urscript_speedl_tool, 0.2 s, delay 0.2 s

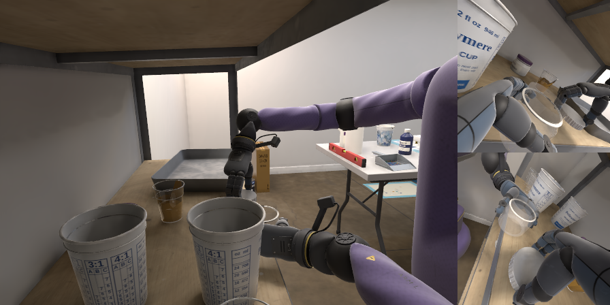R 23 283 659, 0 100 2, -44 1 -90, 69, tips 17 -1 106, 26 84 107, 7 84 107. L 57 297 532, -13 24 96, 99 0 13, 80, tips 17 8 105, 26 -87 107, 7 -87 107. Camera 339, -1 25 97, 100 4 0

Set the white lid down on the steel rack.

speedl(in_tool([-0.003, 0.000, 0.058, -0.01, 0.02, 0.03]), a=5) # right
rq_move(86) # right
set_thumb([0.000, 0.000, 0.000]) # right
set_index([0.000, 0.000, 0.000]) # right
set_middle([0.000, 0.000, 0.000]) # right
speedl(in_tool([0.000, 0.000, 0.000, 0.00, 0.00, 0.00]), a=5) # left
rq_move(53) # left
set_thumb([0.000, 0.000, 0.000]) # left
set_index([0.000, 0.000, 0.000]) # left
set_middle([0.000, 0.000, 0.000]) # left
